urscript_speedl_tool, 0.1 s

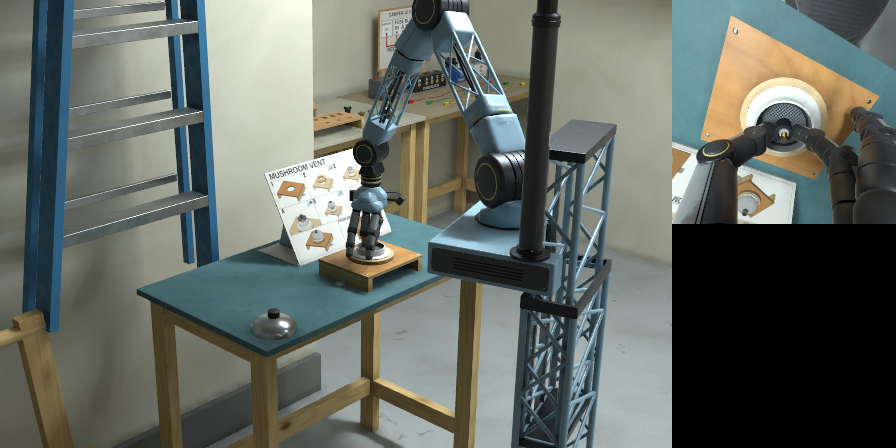R 100 1031 2701, 0 100 -1, -37 -1 -93, 18, tips 0 -22 175, 30 95 177, 0 19 177, -30 95 176. Camera 1989, 0 34 94, 100 0 0

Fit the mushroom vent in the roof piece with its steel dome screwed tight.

speedl(in_tool([0.002, -0.001, 0.004, 0.00, 0.00, 0.00]), a=5)
rq_move(250)
set_thumb([0.000, 0.000, 0.000])
set_index([0.000, 0.000, 0.000])
set_middle([0.000, 0.000, 0.000])
set_ring([0.000, 0.000, 0.000])
